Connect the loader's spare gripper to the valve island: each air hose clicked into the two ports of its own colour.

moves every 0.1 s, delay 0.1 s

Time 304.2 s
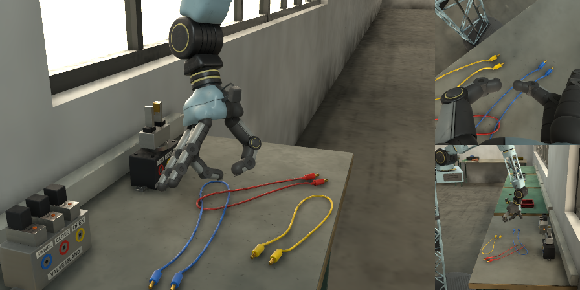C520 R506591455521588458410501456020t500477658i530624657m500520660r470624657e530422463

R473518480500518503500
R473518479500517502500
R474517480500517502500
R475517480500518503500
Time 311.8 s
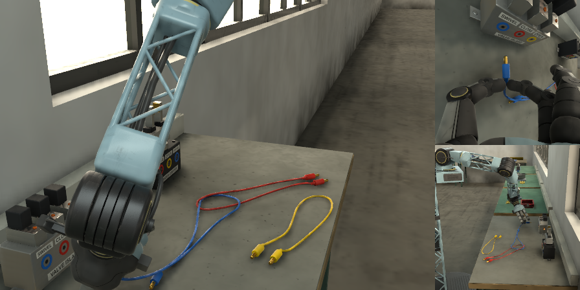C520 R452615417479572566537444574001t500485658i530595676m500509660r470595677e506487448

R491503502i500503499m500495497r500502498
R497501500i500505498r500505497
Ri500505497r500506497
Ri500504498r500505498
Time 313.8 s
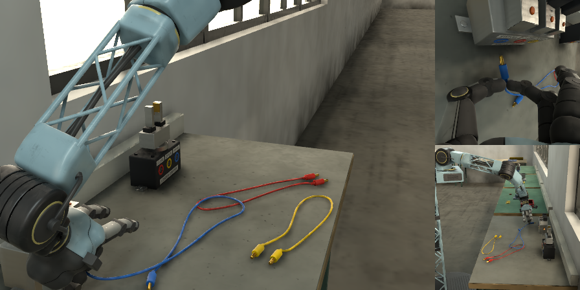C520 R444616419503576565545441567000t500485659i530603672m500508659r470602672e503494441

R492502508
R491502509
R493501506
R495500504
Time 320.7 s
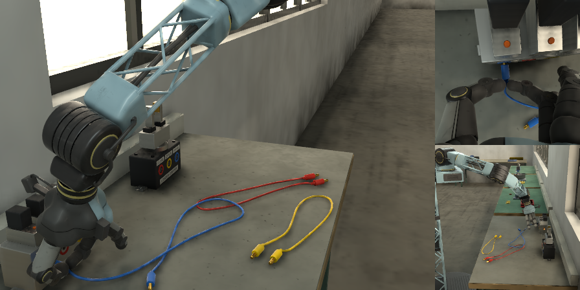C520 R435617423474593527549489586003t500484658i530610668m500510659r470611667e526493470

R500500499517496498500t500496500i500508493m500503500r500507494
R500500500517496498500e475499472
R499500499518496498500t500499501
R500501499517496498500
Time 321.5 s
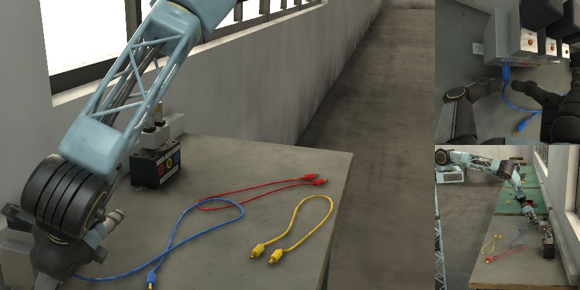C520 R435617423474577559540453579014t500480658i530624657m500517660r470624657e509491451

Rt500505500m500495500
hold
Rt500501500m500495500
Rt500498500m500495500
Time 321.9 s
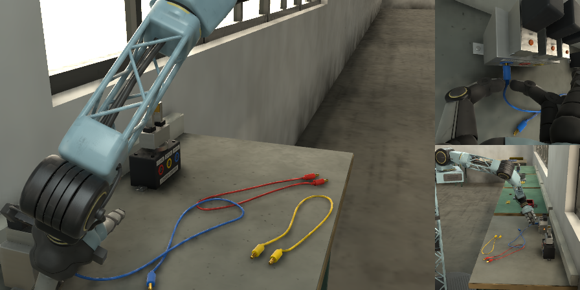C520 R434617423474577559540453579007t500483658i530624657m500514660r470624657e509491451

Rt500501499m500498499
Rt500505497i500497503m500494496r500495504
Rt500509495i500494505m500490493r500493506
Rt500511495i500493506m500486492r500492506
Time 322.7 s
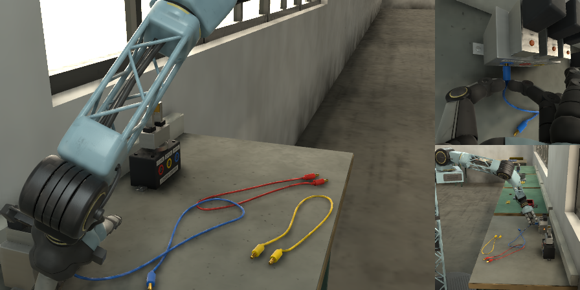C520 R434617423475577559540453579004t500484659i530615665m500510659r470613666e509491451

R482498507i500492505r500492505
R480498508i500492505r500492505e499501498
R482499507i500492505r500492505e500502499
R483498506i500491504r500492504
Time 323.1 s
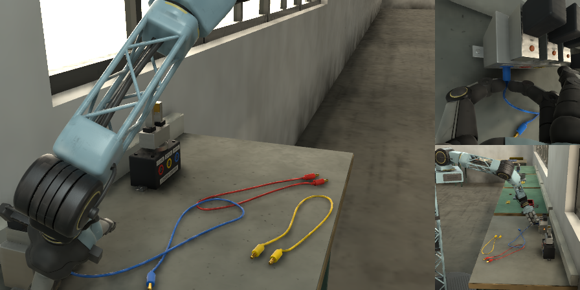C520 R433617424475577558540453579003t500484658i530605671m500511657r470604672e509492450

R488498505
R492498503i500495502
R496498501
R499499500
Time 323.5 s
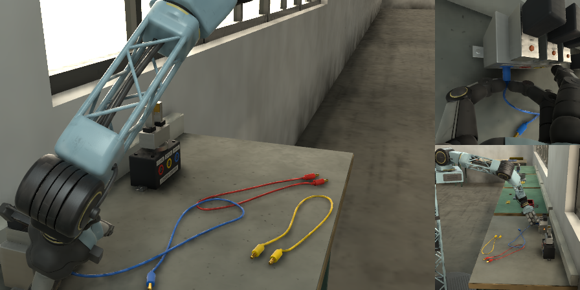C520 R433617424474577559540453579003t500484658i530596675m500510657r470596676e509492451

R500499499
R501499499
R501500499
R501500499
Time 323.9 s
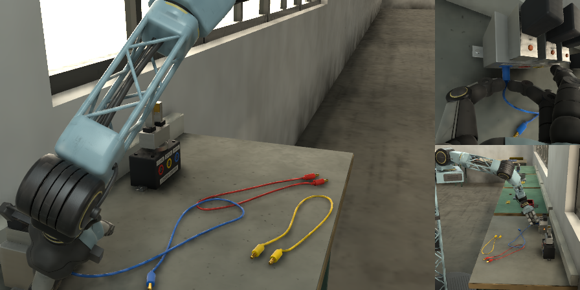C520 R433617424474577559540453579003t500484659i530595676m500509658r470596676e509491451

Rt500509495i500499501m500491496r500498501
Rt500510494m500489495
Ri500500501r500499500
R500500499t500506495i500508496m500494496r500508496
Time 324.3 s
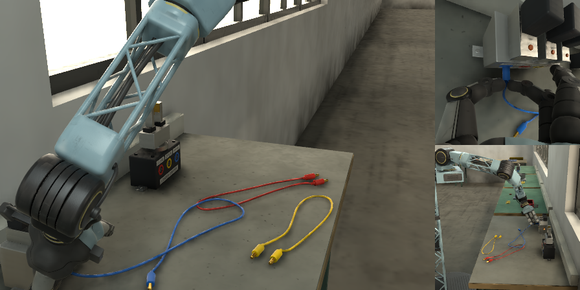C520 R433617424475577559540453579002t500484659i530594677m500509659r470594677e509491451

Rt500499498i500520488m500504500r500519490
R500499499t500494498i500521487m500510501r500522486
R501498498t500493499i500519487m500511502r500520485
R501492496500498500500i500513490m500509502r500513490
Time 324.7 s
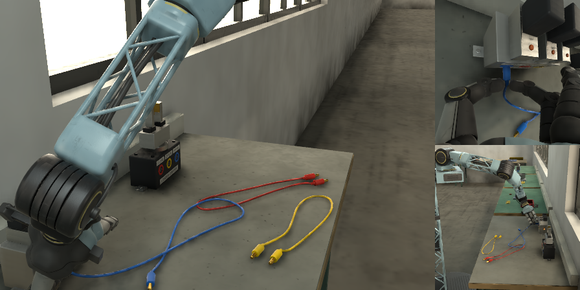C520 R433617424474577559540453579011t500481658i530614665m500515659r470613666e509491451

R501487493499496501500i500508493m500504501r500508494
R503483492498492501500t500499500m500501500r500503497e506486512
R506483492498488501500
R509485493497485502500r500501499
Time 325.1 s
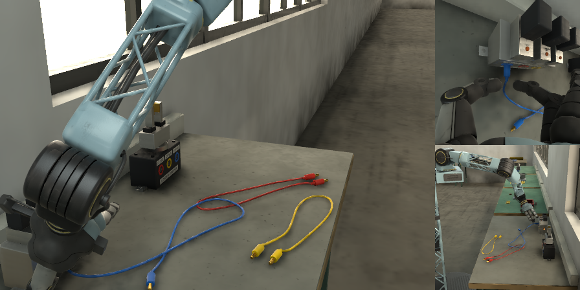C520 R434611421469577555534455583021t500477658i530624657m500521660r470624658e510487453

R514489495496483503500
R519492496496482504500
R523494498496482504500e526486531
R526496499496482504500
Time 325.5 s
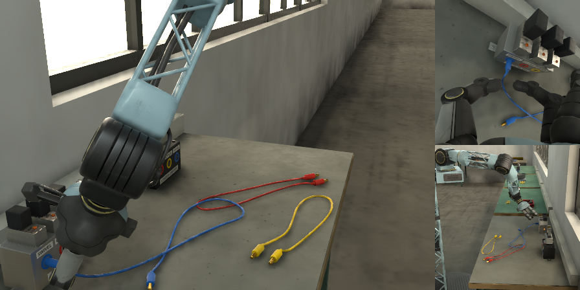C520 R441607417451578540511460591021t500477658i530624657m500521660r470625657e518478465

R527497501495483504500
R526498502495483503500
R524499503495482502500
R522499504495481502500
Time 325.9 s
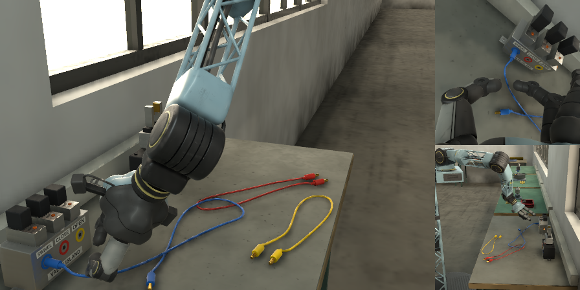C520 R451606417441577524493465594021t500477658i530624657m500521660r470625657e527474474

R521499505495482501500
R519500505495482499500e531487522
R515499506496481499500e528486518
R514500507496481498500e523482514
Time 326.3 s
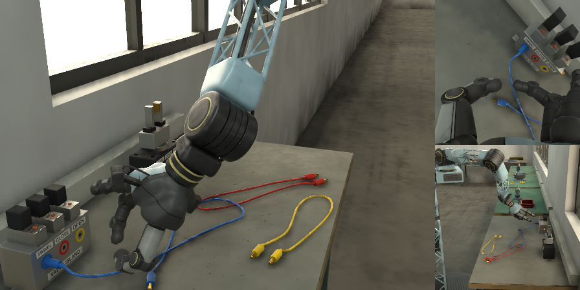C520 R460605418437578500465471589021t500477658i530624657m500521660r470625657e543467485

R513499508496481497500e520481511
R511500508497482497500e514481507
R510501509498482497500e510483504
R508500509498481496500
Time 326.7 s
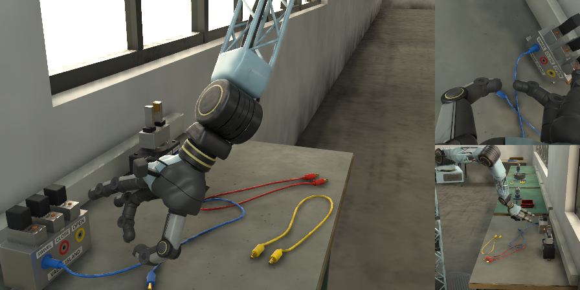C520 R465605420442580484444475579021t500477658i530624657m500521660r470625657e548461488

R507501510498481495500
R506502511499482495500
R504503512500482495500
R502503513501482495500
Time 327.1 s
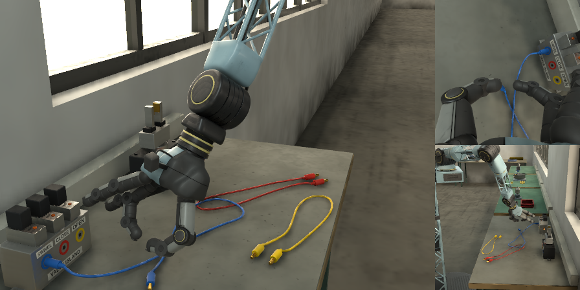C520 R469606424454583469424480562021t500477658i530624657m500521660r470625657e549454488

R501504513501482495500
R500505513502482494500
R499506512502482494500
R497506510502482495500
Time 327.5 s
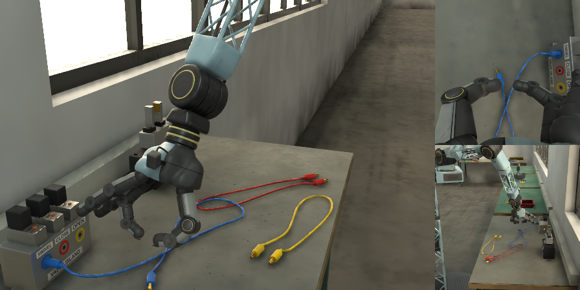C520 R470609430472587460408487536021t500477658i530624657m500521660r470625657e541449482

R497506507502482496500
R498506504502484496500
R498506500502486496500
R498507497501489497500
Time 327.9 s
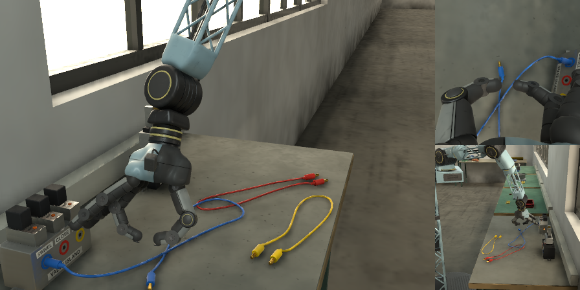C520 R470611432485589457402491515021t500477658i530624657m500521660r470625657e536449479

R499507496501493498500
R500505497
R500501498500499500500
hold
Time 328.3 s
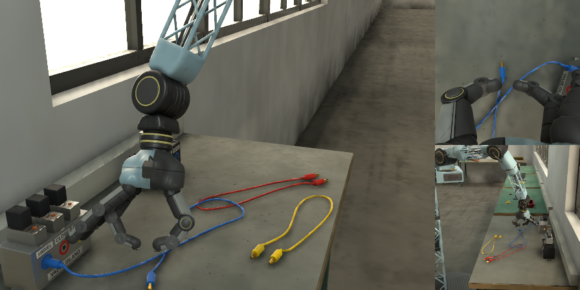C520 R470614431491590457400493506021t500477658i530624657m500521660r470625657e531451475

hold
R503507501500499500500
R505514501500497500500
R505522501
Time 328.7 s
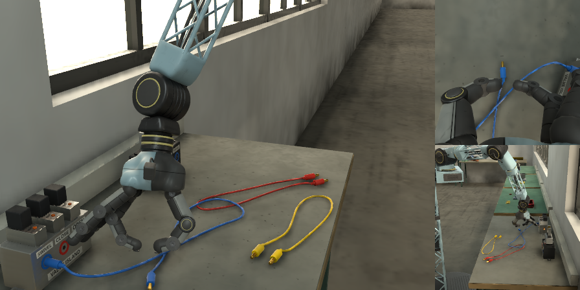C520 R470616431492590456400493505021t500477658i530624657m500521660r470625657e531452475

R502526501
R501523500
R500516500t500502500m500498500
R500509500t500505500m500495500
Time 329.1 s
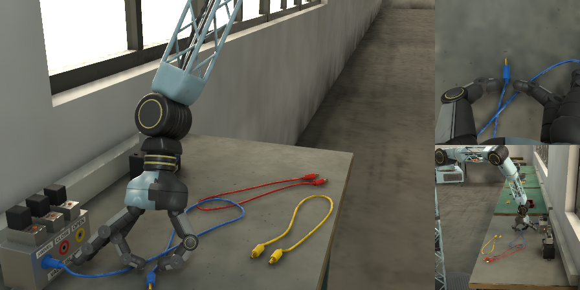C520 R471625431493589456400493503020t500477658i530624657m500521660r470625657e530461476

R500506500
R499503500t500504500m500495500
Rt500503500m500495500
Rm500495500
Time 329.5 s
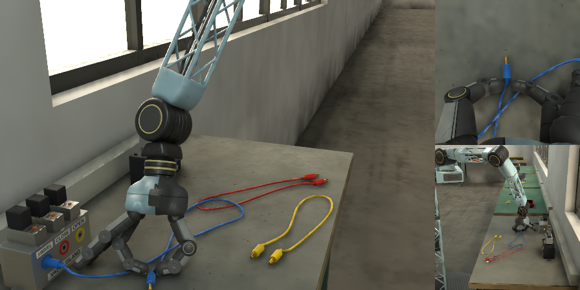C520 R471627431493590456400493503010t500482657i530624657m500515660r470625657e530464476

R500501500t500503501m500495500
Rt500503501m500495500
Rt500503501m500495500
Rt500504501m500500499
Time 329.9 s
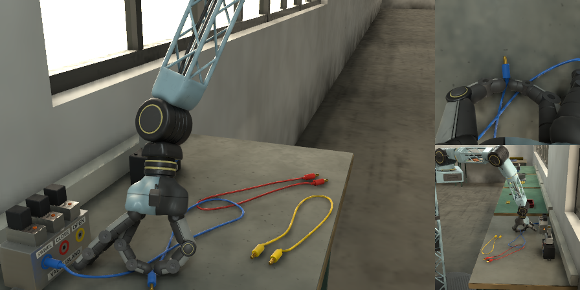C520 R471627431493590456400493503003t500485657i530624657m500510661r470625657e529463476

Rt500501500m500497499
Rt500502498i500497503m500493496r500496503
R499501500t500504497i500494505m500489494r500493506
R499498500t500505497i500493506m500489494r500493506
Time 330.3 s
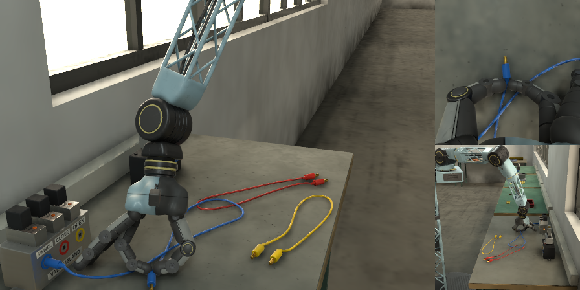C520 R471627431492590456400493503001t500485657i530622659m500509660r470623658e529463476

R500493500i500492506r500492506
R501484502i500492506r500492506
R500478503i500492506m500491495r500492506
R500478504t500503499i500492505m500494497r500492505
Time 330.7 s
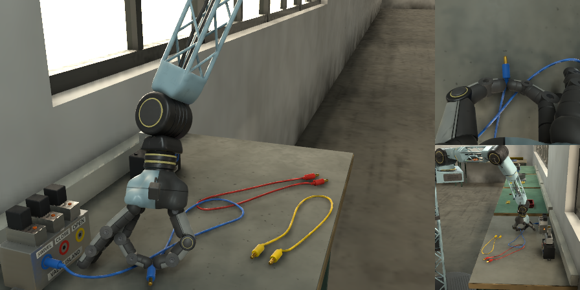C520 R471622432492590456400493503001t500485658i530613666m500509660r470615665e530461476

R499483504i500492505r500492505
R500490503i500492505r500492505
Ri500494504r500493504
R500500500i500497502
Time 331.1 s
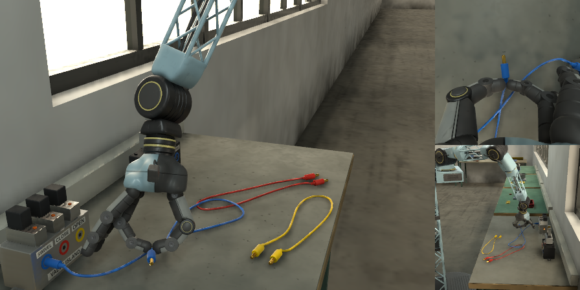C520 R471616433492590456400493503000t500484659i530604672m500508660r470605671e532454476

hold
hold
Rr500501500
Ri500500499
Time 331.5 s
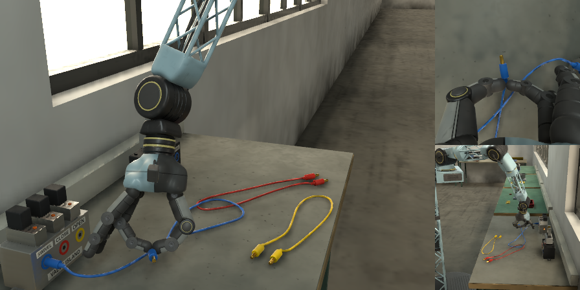C520 R471617433492590456400493503000t500484659i530602673m500507659r470602673e532454476

R500502499
R501507498
R501514496
R500519495
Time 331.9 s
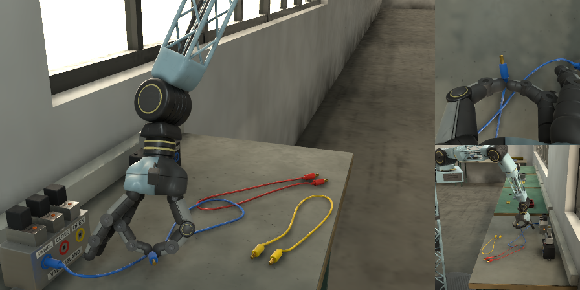C520 R471619433492590456400493503000t500484659i530602672m500507659r470603672e531455476

R500519496
R500516498
R501511499i500501500m500497499
R500509499t500500498i500508496m500502499r500505497
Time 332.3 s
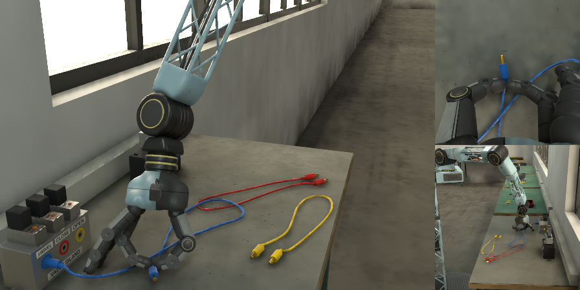C520 R471625431491590457400491503000t500484659i530602672m500507659r470605671e530461476

R499507500t500496499i500517489m500509500r500506496
Rt500493500i500519487m500513501r500517488
Rt500493500r500514489
Rt500496500i500507494r500511490
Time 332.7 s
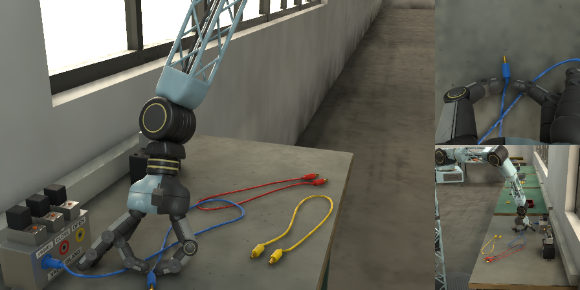C520 R471626431490590457400491503014t500480658i530621661m500517660r470620662e531463477

Rt500497500r500504496
Rr500499500
R500498500t500498501i500504496r500499501
R500494500t500499501
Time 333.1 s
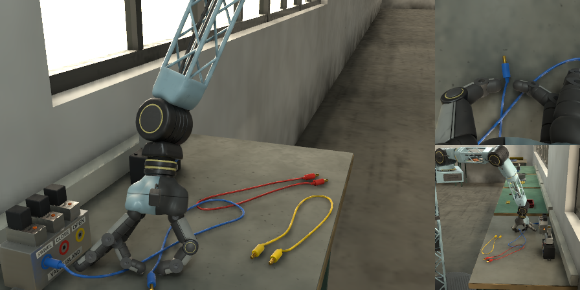C520 R471626431492590456400493503020t500477657i530621660m500521660r470621660e530463476

R500489499
R500483499r500505495
R500479500
R500479501t500501500
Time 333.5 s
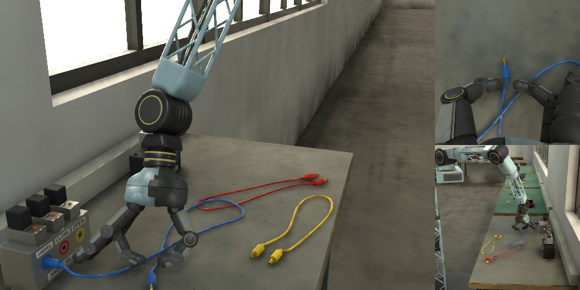C520 R471621431492590456400493503021t500477658i530622660m500521660r470620661e530459476

R500483500r500503497
R500487500r500503497
R500492500r500503497
R500496500r500503497
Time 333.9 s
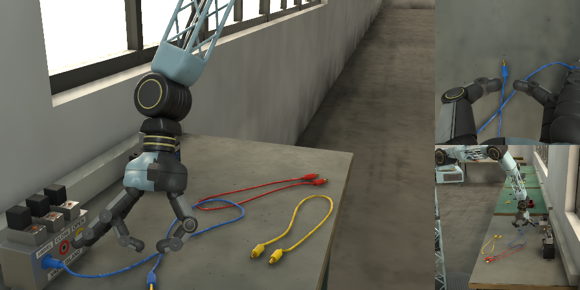C520 R471614431492590456400493503020t500477658i530622660m500521660r470619662e531452476

Rr500503497
Rr500503497
hold
R500502499
R499509498
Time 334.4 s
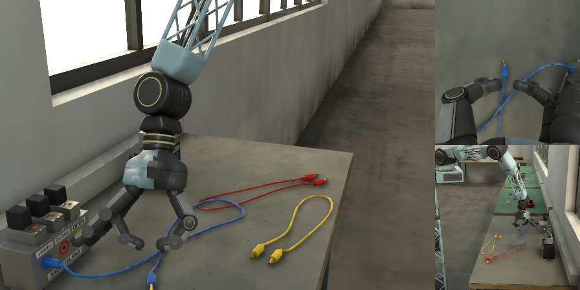C520 R471614431492590456400493503020t500477658i530622660m500521660r470616665e531452476

R499516498r500506495
R500523499
R500525500
R500520500r500505496
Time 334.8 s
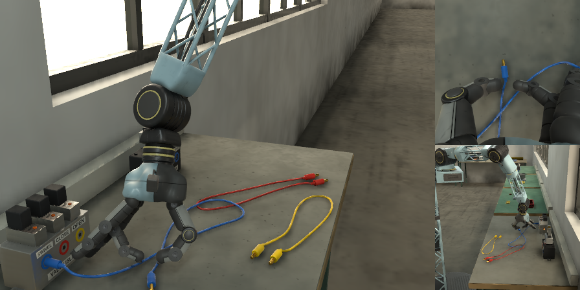C520 R471621431493589456400493503020t500477658i530622660m500521660r470618663e530457475

R500514500t500502500i500503497m500497500r500507494
R501508500t500505500m500495500
R501505499m500495500
Rt500504500m500495500r500501499
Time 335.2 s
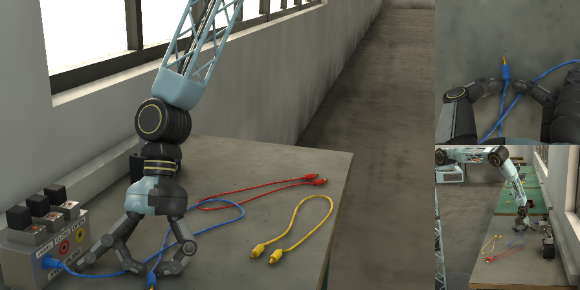C520 R471627431492589456400493503014t500480658i530621660m500517660r470624657e529463475

R499502500m500495500
Rt500503501m500495500
Rm500494500
Rt500503501m500494500
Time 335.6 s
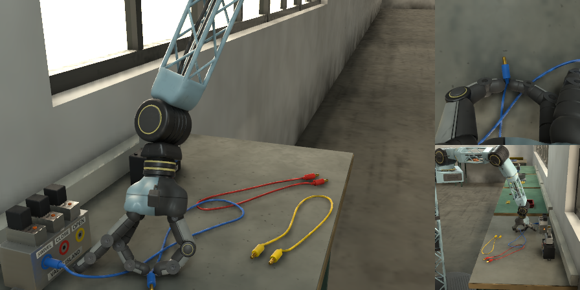C520 R471627431493590456400493503005t500484657i530621660m500512661r470625657e529463475

Rt500503501m500498500
Rt500501500i500503497m500496498r500499500
Rt500503498i500501499m500492495r500497503
Rt500505497i500496503m500489493r500493506
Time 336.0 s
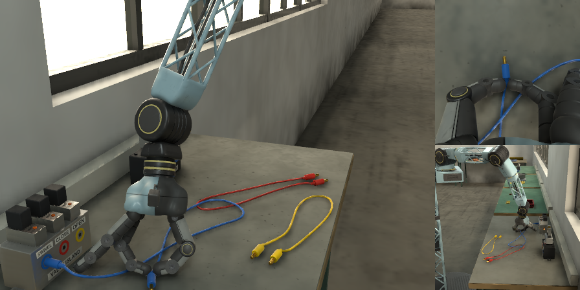C520 R471627431493590456400493503002t500485658i530621661m500510661r470624658e529463475

R500501500t500506497i500493505m500489494r500493506
R500497500i500493505r500490508
R501492500i500496503r500489509
R501484501r500490507
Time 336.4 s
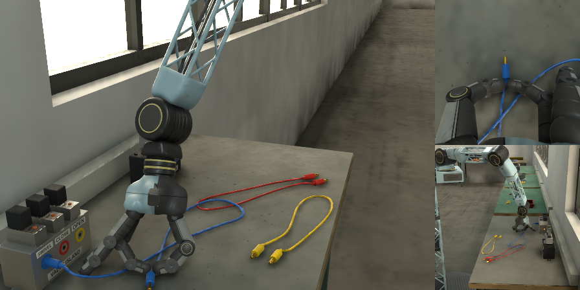C520 R471625431491590457400492504001t500484658i530607671m500509660r470614666e530462476

R500478503i500501499r500494504
R499478505t500505497m500491495r500497502
R499484504t500504499m500494497r500494503
R500492502i500504497m500495497r500497502
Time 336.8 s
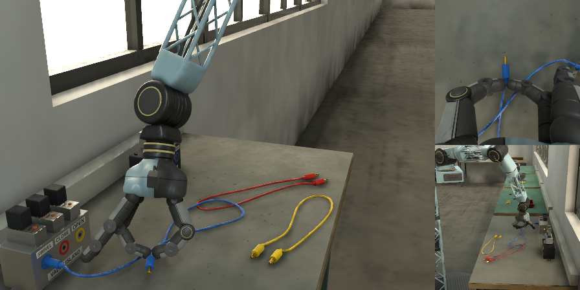C520 R471617432492590456400493503001t500484658i530604673m500508660r470607671e531455476

Rt500503498i500507496
R500500500t500504498r500499500
Ri500506496r500501499
R500499500500501500500
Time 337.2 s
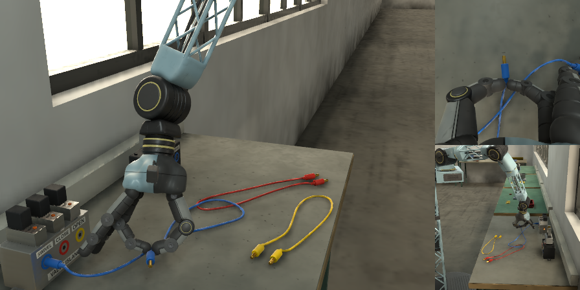C520 R471617433492590456400493503001t500484659i530609669m500508660r470604672e531454476

R501496500500504500500i500500499r500499500
R502494502500507500500i500501499
R504493506500511500500i500500499r500497501
R507493511499514500500i500496502
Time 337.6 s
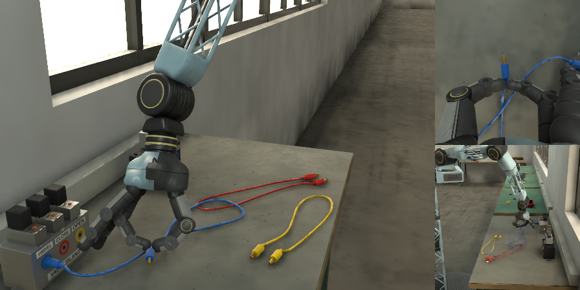C520 R471615433489590457401493510001t500484659i530611668m500508660r470603672e532453476

R511492518497517500500i500495503m500494498
R516491524496518501500i500493504m500495498
R519491531495518502500i500494503
R521491535495517502500i500496502m500495497
